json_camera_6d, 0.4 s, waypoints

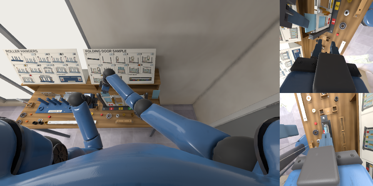R -284 -10 808, -40 49 78, -1 -85 53, 3. L -324 68 740, 0 16 99, 1 99 -16, 30. Base. Head 0 58. Camera 956, 0 -53 -85
{"right": {"position": [-0.284, -0.010, 0.808], "rotation": [-0.916, -0.207, -0.343, -0.007, -0.848, 0.529], "gripper": 0.003}, "left": {"position": [-0.324, 0.068, 0.740], "rotation": [1.000, -0.010, -0.001, 0.009, 0.988, -0.157], "gripper": 0.030}, "base": [0.000, 0.000, 0.000], "head": [-0.001, 1.012]}

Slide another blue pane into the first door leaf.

{"right": {"position": [-0.284, 0.012, 0.844], "rotation": [-0.916, -0.209, -0.343, -0.005, -0.847, 0.531], "gripper": 0.000}, "left": {"position": [-0.323, 0.067, 0.740], "rotation": [1.000, -0.014, 0.008, 0.015, 0.987, -0.159], "gripper": 0.030}, "base": [0.000, 0.000, 0.000], "head": [-0.007, 1.014]}
